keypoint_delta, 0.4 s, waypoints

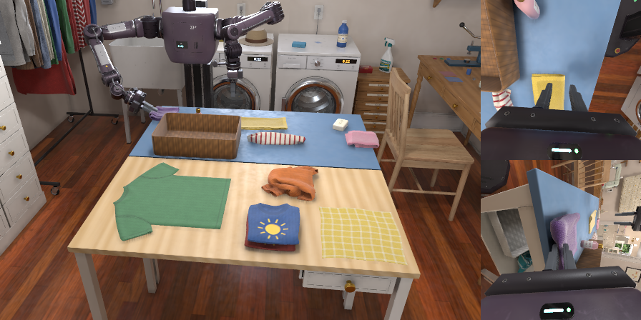R -435 843 1890, 88 47 -9, 47 -88 -5, 9. L -30 722 1841, 0 100 0, 9 0 100, 34. Base. Camera 870, 0 51 86, 100 0 0

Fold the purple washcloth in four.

R490510501503495500498502500 L500500500500500500500500500 B500500500
